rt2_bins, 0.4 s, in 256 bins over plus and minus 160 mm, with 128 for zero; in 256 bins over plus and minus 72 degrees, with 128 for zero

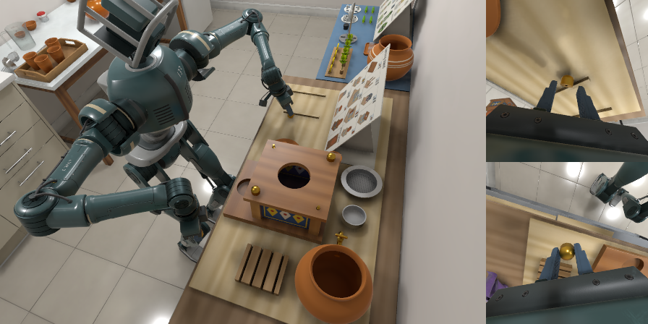R 400 -298 147, 0 0 -100, -66 76 0, 27. L 363 382 60, 22 26 -94, -78 63 -1, 38. Base. Camera 787 -531 955, -39 50 -78, 85 52 -9

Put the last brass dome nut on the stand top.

0 163 130 108 128 128 128 254 133 134 108 128 128 128 167 128 128 128
